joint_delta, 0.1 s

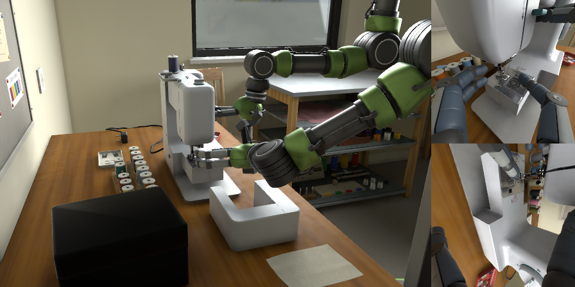R joints -1 -3 95 1 -86 -7, 550 -202 106, 71 10 -70, 69 9 72, 126, tips 0 -103 127, 12 104 128, -12 100 130. L joints -16 20 36 90 -66 -29, 600 -97 106, 70 -68 -20, -71 -69 -11, 53, tips 0 35 146, 12 -34 147, -12 -34 147. Torso joints 728. Base. Camera 721 726 433, -16 -93 -34, -99 17 0

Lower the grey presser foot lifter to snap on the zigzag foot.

R499511479499503502500t500500500i500508488m500502499 L500501497500500499499t500500500i500500500m500500500 B500500500
